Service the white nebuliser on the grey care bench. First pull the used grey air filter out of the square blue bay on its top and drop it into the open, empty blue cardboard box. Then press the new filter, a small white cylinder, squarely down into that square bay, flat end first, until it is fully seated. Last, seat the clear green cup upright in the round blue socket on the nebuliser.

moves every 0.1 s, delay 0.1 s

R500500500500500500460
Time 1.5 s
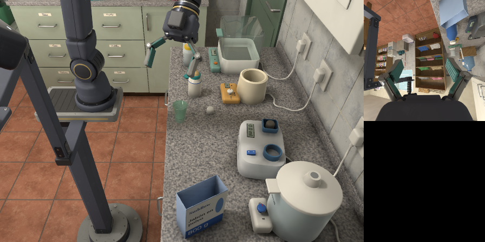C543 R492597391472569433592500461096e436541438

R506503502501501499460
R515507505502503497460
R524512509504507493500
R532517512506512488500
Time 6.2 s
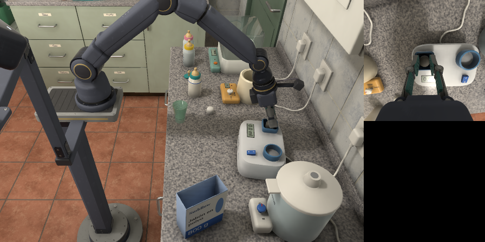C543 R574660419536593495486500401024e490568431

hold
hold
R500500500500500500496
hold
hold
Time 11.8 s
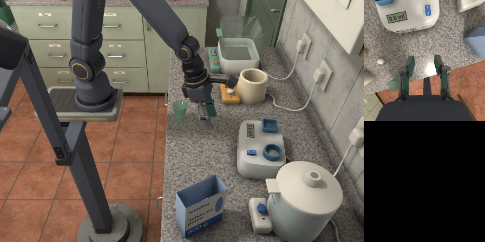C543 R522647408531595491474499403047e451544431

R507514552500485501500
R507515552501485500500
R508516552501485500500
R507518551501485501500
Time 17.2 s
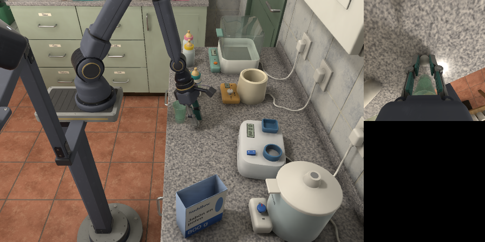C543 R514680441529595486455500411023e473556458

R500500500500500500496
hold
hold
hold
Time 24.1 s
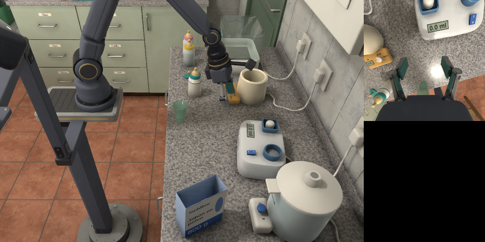C543 R536651434530595490470500405080e463548447

R451504520501507501500
R452507520500507502500
R455510519500507502500
R462513516500505501500
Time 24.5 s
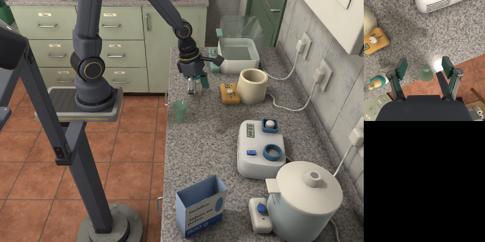C543 R514653443528595488460500409080e448543448

R469516512500503501500
R481517508
R491516504
R496511502
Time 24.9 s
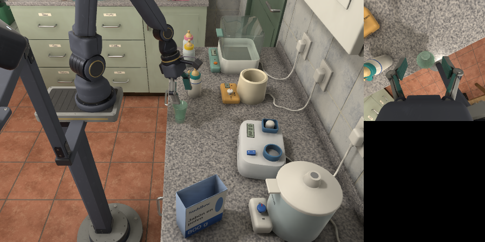C543 R501659448527595487455500411080e445543451

hold
hold
hold
R500508499500501500500
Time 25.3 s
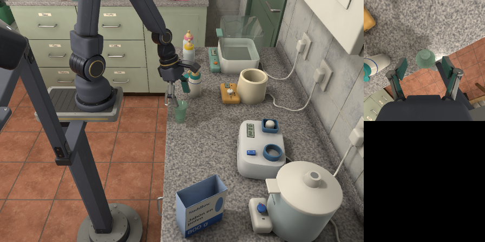C543 R500662449526596487455500411080e447544453

R500516498
R500519498
R500519499
R499516500
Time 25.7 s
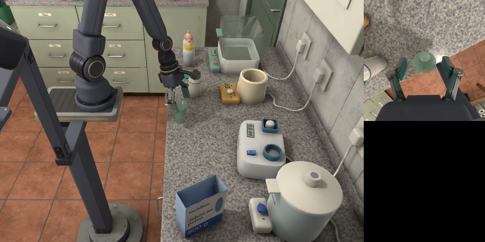C543 R500669448526596486454500411080e452546458

R499511500
R500506500
R500503500
hold
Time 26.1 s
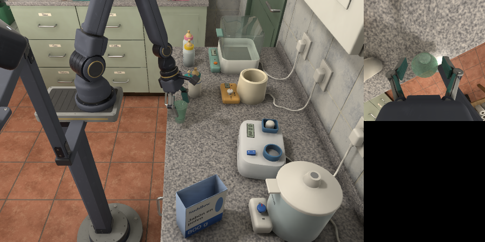C543 R500673448526596486454500411080e458550463

hold
hold
R500500500500500500468
hold
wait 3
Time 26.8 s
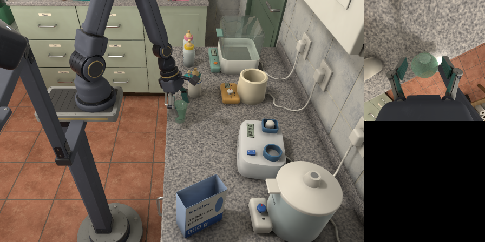C543 R500673448526596486454500411077e458550463

hold
hold
hold
hold
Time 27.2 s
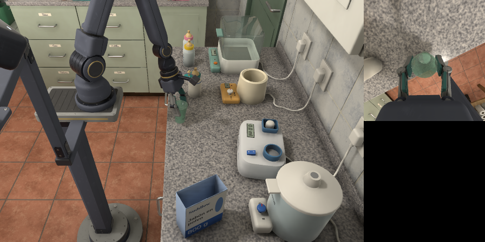C543 R500673448526596486454500411051e458550463

hold
R500500500500500500497
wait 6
R504490496
R510480492500499500500
R519477484
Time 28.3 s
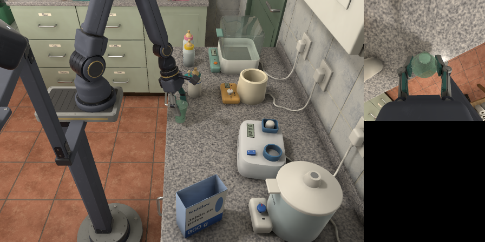C543 R501672448526596486454500411050e457549461

R529477476500498500500
R535477471500498500500
R538478469500498500500
R538480467500497500500
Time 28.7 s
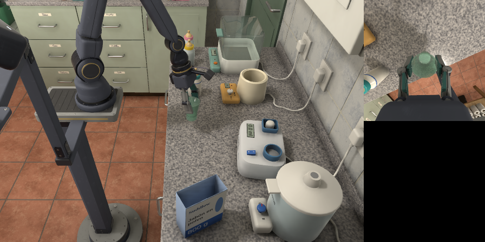C543 R512661438526596487457500410050e455545447

R539481466500497499500
R539481467499498499500
R539482467499497500500
R540484467500497500500
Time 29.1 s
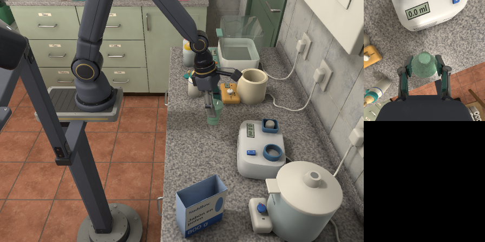C543 R530652423527596488460500408050e461547438

R540485466500498499500
R540486466499498499500
R540487466499497499500
R540490467500497499500
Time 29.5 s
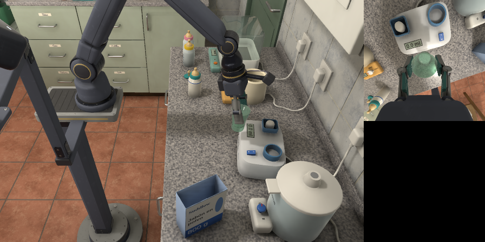C543 R548645408527596489464500407050e470552431

R539493468500498499500
R534499472
R527505477
R518511486
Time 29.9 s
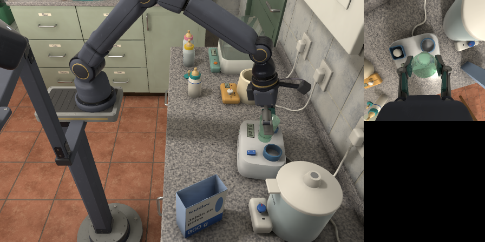C543 R564643394527596491467500406050e482562422

R509514494
R503510498
R500504499
R500501500500499500500
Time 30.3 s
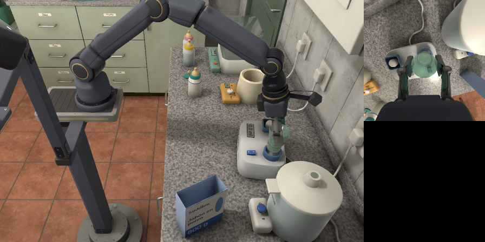C543 R569648390528596490467500406050e487568420

R500500500
hold
hold
hold
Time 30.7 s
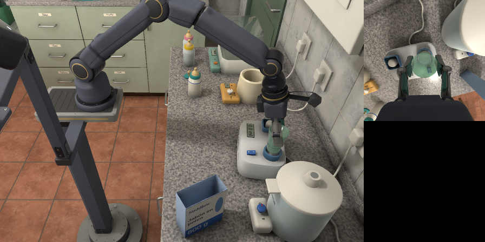C543 R569648390528596491468500405050e487568419

R500502500
R500504500
R500505500
R500506500
R500506500
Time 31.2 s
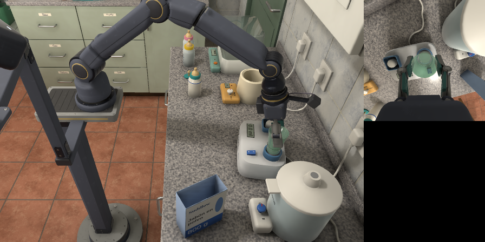C543 R569649390528596491468500405050e487568419

R500505501
R500505501
R500505500
R500505499
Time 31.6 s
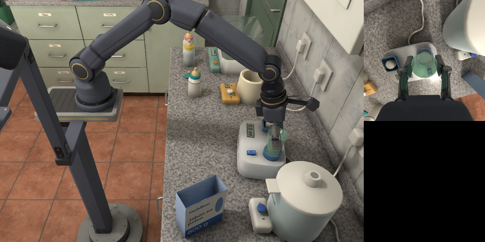C543 R569652390528596491468500405050e488569419

R500505500
R500505500
R500505500
R500505500
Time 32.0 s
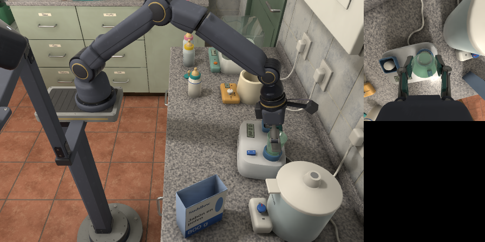C543 R569654390528596491468500405050e489570419

R499506500
hold
R500500500
hold
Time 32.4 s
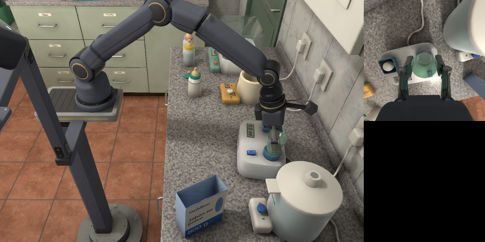C543 R569655390529595490468500405050e489570419

hold
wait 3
R499500501500500500540
R499500501500500500540
R500500500500500500540
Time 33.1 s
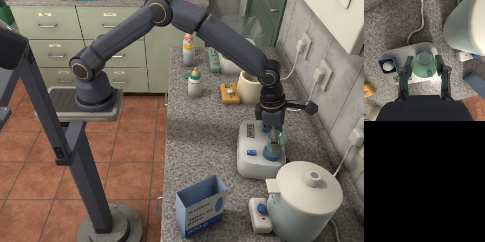C543 R569655390528596491468500405050e489570419

R500500500500500500540
R500500500500500500539
hold
hold
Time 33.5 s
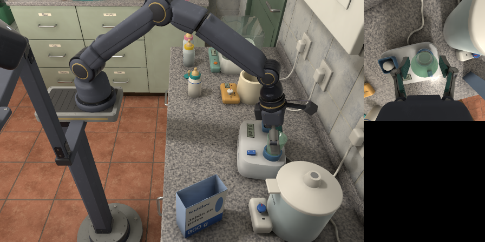C543 R569655390528596491468500405073e489570419

hold
hold
hold
R497496501
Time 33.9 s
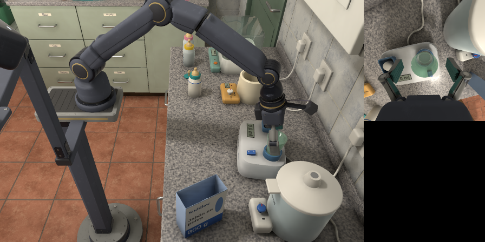C543 R569655390528596491468500405096e489570419

R492489503
R486481505
R481475506
R478471507
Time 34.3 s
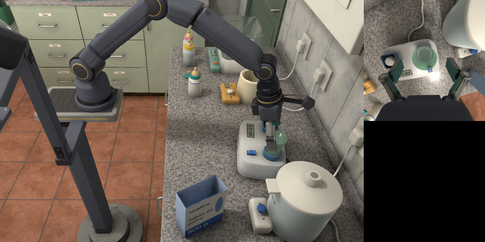C543 R566650392528596490468500405096e485566420

R477470508
R479472507
R481476506
R485480505
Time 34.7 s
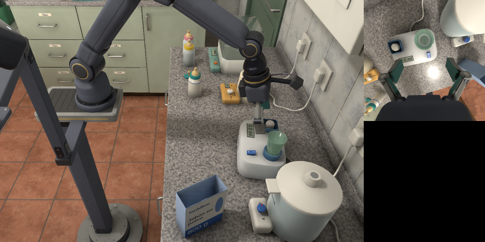C543 R556637395528595490468500405096e474556424

R488484504
R492490503
hold
R499499500
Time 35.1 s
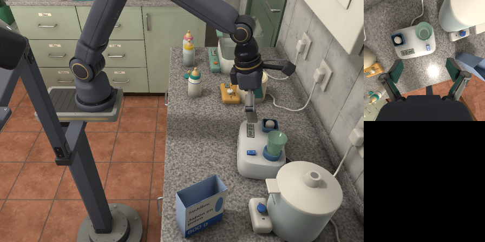C543 R550630397528595490468500405096e468551426

hold
hold
R501500500
hold
hold
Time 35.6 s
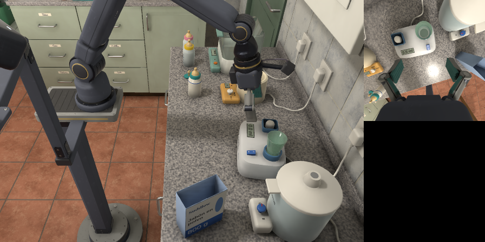C543 R550630397528596491468500405096e468551426

hold
hold
hold
hold
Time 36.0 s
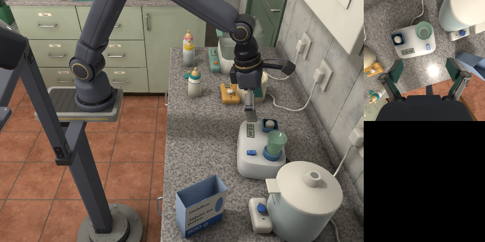C543 R550630397528596491468500405096e468551426

hold
hold
hold
hold
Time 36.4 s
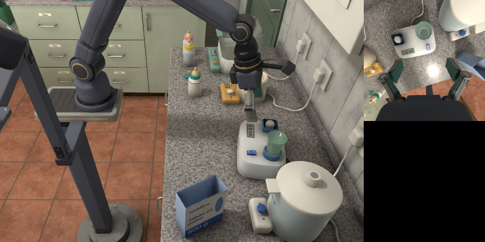C543 R550630397528596491468500405096e468551426

done
